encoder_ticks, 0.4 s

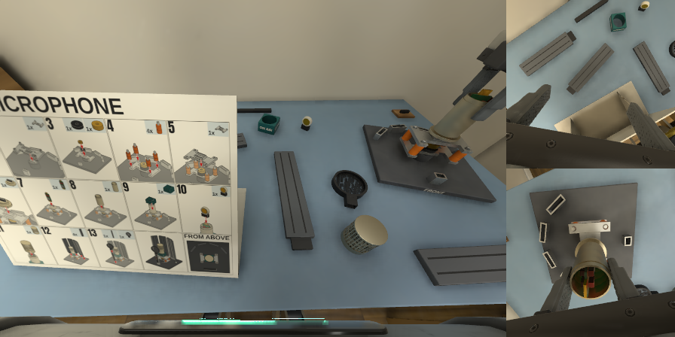R joints 113 67 -97 75 95 -106 103, 452 -470 170, 0 0 -100, -100 9 0, 48. L joints 135 38 -98 74 121 -103 -3, 464 197 361, 18 -18 -97, -71 -70 0, 110. Torso joints 293. Base. Head 0 50. Camera 117 0 362, 64 0 -77, 0 -100 0
3335,2810,941,2898,3129,845,3223,48,3582,2477,932,2895,3427,880,2011,110,293,0,0,2048,2049,2616

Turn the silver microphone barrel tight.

3333,2812,944,2899,3130,845,3189,58,3582,2477,932,2895,3427,880,2011,110,293,0,0,2048,2048,2616
